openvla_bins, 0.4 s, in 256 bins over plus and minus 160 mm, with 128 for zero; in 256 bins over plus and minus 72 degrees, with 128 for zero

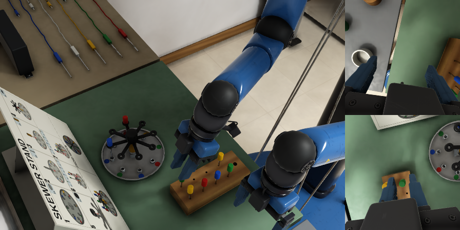R 21 129 979, -35 74 58, -51 -67 54, 26. L 183 224 894, -17 71 69, -59 -63 50, 94. Base. Camera 954, 3 -64 -77

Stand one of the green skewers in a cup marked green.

128 140 142 128 128 128 72 128 128 128 128 128 128 255 128 128 128
